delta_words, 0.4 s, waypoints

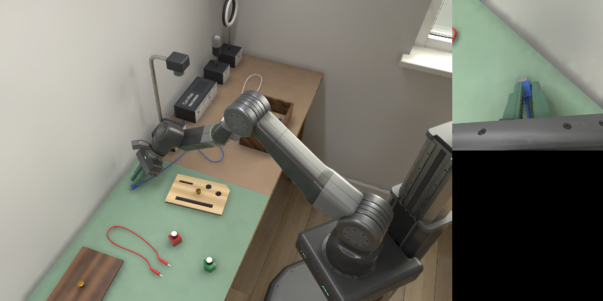R -325 1104 866, -59 75 -31, -46 0 89, 12. Base. Camera 1133, 0 74 68, 100 0 0

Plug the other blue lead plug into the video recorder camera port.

R right 1 up 3 near 1 tipaway 0 open 18
